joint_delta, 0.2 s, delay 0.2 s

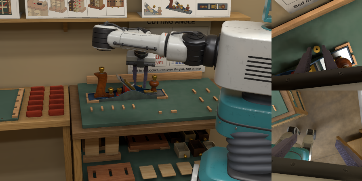R joints 123 55 -80 130 -51 104 -98, 269 -200 302, 0 0 -100, 0 -100 0, 128. L joints 103 90 -114 106 81 -69 30, 411 502 50, 20 5 -98, 21 -98 0, 34. Torso joints 362. Base. Camera -977 162 682, 88 23 -42, 27 -96 4

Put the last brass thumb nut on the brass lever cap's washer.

L486491493492495522504500 B500500500
